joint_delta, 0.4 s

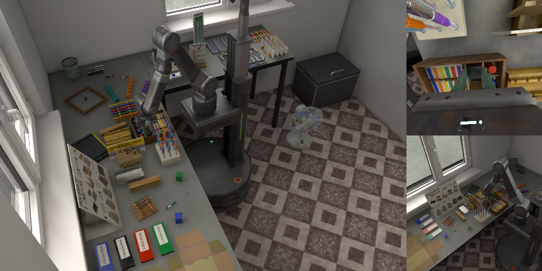R joints -16 38 112 0 31 -71, 427 39 67, 0 0 -100, 100 -6 0, 33. Torso joints 415. Base. Camera 735 1463 1514, -28 -63 -72, -90 43 -2

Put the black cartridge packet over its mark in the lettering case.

R499515503496481505515 B500500500
